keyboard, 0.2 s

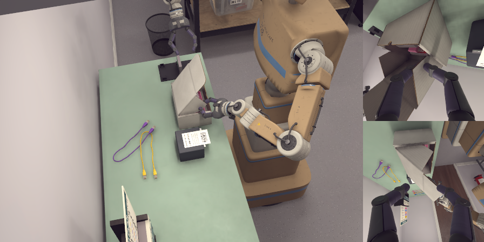R -54 1084 1218, 20 75 -63, 98 -16 12, 58, tips 0 -38 146, 0 37 147. L 10 1231 1003, -68 52 52, -40 34 -85, 0, tips 0 7 146, 0 -9 147. Base. Camera 1354, -5 80 60, 100 7 0

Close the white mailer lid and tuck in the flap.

R> a3 r6 s35 q2 j1 L> f1 s1 e1 j5 x1
